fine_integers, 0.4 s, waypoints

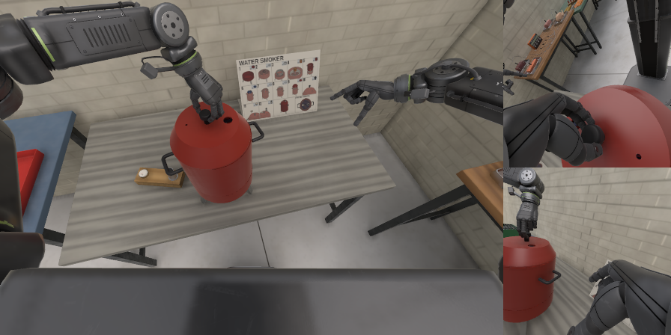R 545 -258 422, -17 55 -82, 80 57 21, 59, tips 13 -9 104, 13 88 104, 5 36 62, -8 34 55, -18 32 50. L 519 123 430, 10 22 -97, 39 89 25, 25, tips 12 -20 105, 20 -57 105, 5 -57 105, -8 -36 47, -18 -35 42. Base. Head 0 59. Camera 123 -1 817, 51 0 -86, 0 -100 0
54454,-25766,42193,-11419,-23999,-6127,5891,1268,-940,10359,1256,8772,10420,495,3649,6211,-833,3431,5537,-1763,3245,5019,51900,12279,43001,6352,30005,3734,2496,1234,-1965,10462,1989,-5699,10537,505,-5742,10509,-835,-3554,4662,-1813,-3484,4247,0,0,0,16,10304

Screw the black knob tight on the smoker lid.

54435,-25814,42202,-11416,-23994,-6130,5889,1276,-918,10365,1245,8782,10462,496,3650,6221,-836,3437,5544,-1736,3246,5024,51963,12150,42970,3656,30697,3823,3091,1280,-1746,10472,1888,-5954,10535,497,-6139,10517,-853,-3505,4712,-1780,-3484,4244,10,-21,-1,-13,10311
